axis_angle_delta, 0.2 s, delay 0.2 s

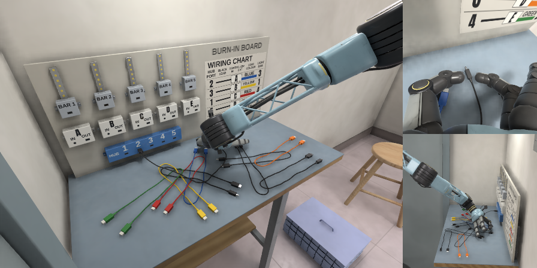R 846 142 27, 74 -25 -62, -21 -97 15, 20, tips 0 -23 157, 30 124 157, 0 21 160, -30 124 157. Camera 146 392 505, 83 -22 -51, -27 -96 -3

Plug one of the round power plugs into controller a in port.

position: 0.5 -0.1 -1.4; rotation: 0.68 -0.48 0.56 0.1; gripper: 2.1; thumb: 0.0 0.0 0.0; index: 0.0 0.0 0.0; middle: 0.0 0.0 0.0; ring: 0.0 0.0 0.0
